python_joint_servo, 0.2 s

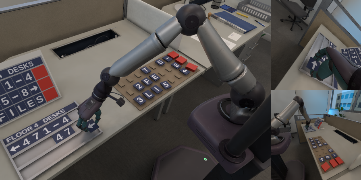R joints -36 54 24 85 26 24 -77, 334 519 57, 0 0 -100, -22 97 0, 40, tips 15 19 124, 24 73 125, 6 74 125, -10 43 56, -22 41 51. Torso joints 629. Base. Camera -141 657 794, 56 -41 -72, -49 -86 10
arm.servo_j([-0.636, 0.937, 0.426, 1.478, 0.450, 0.422, -1.345])
arm.gripper.move(0.040)
arm.move_thumb(0.015, 0.019, 0.124)
arm.move_index(0.024, 0.073, 0.125)
arm.move_middle(0.006, 0.074, 0.125)
arm.move_ring(-0.010, 0.043, 0.056)
arm.move_little(-0.022, 0.041, 0.051)
torso.move(0.629)
base.move(0.000, 0.000, 0.000)

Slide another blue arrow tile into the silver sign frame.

arm.servo_j([-0.667, 0.983, 0.422, 1.440, 0.443, 0.405, -1.338])
arm.gripper.move(0.025)
arm.move_thumb(0.016, 0.034, 0.122)
arm.move_index(0.023, 0.066, 0.124)
arm.move_middle(0.006, 0.066, 0.123)
arm.move_ring(-0.010, 0.043, 0.057)
arm.move_little(-0.021, 0.041, 0.051)
